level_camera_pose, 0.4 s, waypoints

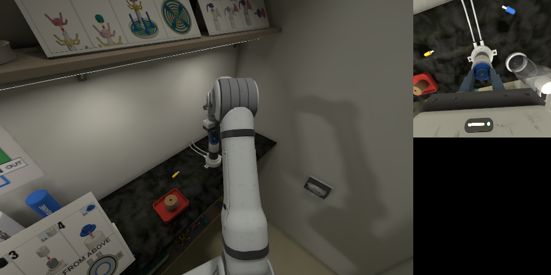R 39 551 701, 0 100 0, 82 0 57, 36. Base. Camera 726, 0 61 79, 100 0 0
R510638425500600500582500557036 B500500500

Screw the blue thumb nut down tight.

R510638425500600500504500600036
